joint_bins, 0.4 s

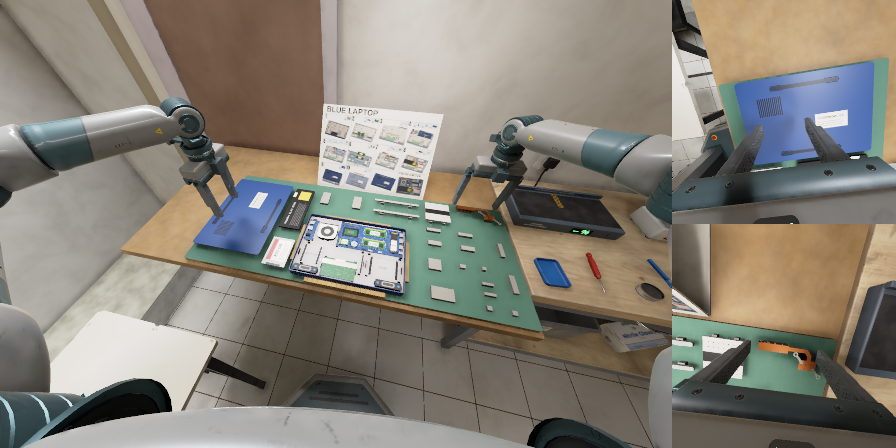R joints 92 43 -108 63 -81 76 -154, 732 -434 58, 0 0 -100, -14 -99 0, 121. L joints 93 57 -96 99 -89 86 -56, 606 382 119, 0 0 -100, 99 -15 0, 76. Torso joints 729. Base. Camera 134 6 601, 65 5 -76, 8 -100 0

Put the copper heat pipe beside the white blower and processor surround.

124 129 128 128 127 124 128 241 128 128 128 128 128 128 128 152 128 128 128 128
